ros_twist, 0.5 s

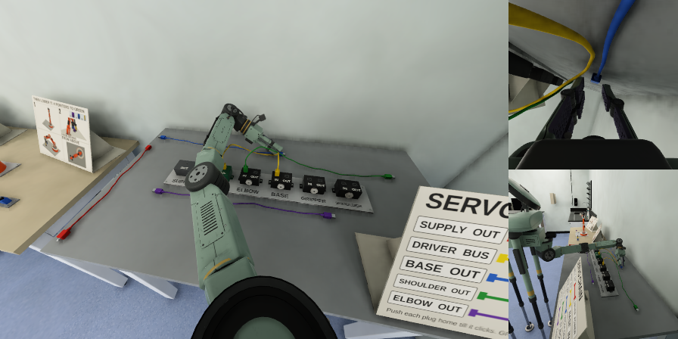R 857 -12 35, -17 -85 -49, 96 -2 -30, 30. Base. Camera 237 10 501, 71 9 -70, 12 -99 0

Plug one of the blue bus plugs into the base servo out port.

twist: {linear: {x: 0.001, y: -0.006, z: -0.019}, angular: {x: 0.00, y: 0.00, z: 0.00}}
gripper: {position: 0.030}
cmd_vel: {linear: {x: 0.000, y: 0.000}, angular: {z: 0.000}}
